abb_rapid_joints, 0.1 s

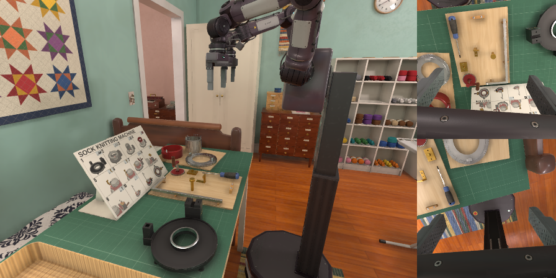R joints 161 -3 -138 96 -26 65 -162, 442 20 499, 0 0 -100, 0 -100 0, 110. L joints 12 139 3 119 -77 50 122, 343 380 495, 0 0 -100, 0 100 0, 110. Torso joints 907. Base. Camera -27 1168 560, 44 -84 -32, -89 -46 0
T_ROB_R: MoveAbsJ [160.7,-3.2,-137.6,96.1,-26.0,65.0,-162.5], vmax, fine, tool0;
T_ROB_R: g_MoveTo 110.0;
T_ROB_L: MoveAbsJ [12.4,139.2,3.2,119.4,-76.6,50.1,121.6], vmax, fine, tool0;
T_ROB_L: g_MoveTo 110.0;
Set_torso [907.2];
Set_base [0.0,0.0,0.0];

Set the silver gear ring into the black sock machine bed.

T_ROB_R: MoveAbsJ [160.6,-3.2,-137.7,96.1,-26.0,65.1,-162.6], vmax, fine, tool0;
T_ROB_L: MoveAbsJ [12.2,139.3,3.3,119.3,-76.6,50.2,121.6], vmax, fine, tool0;
Set_base [2.7,7.2,-4.4];
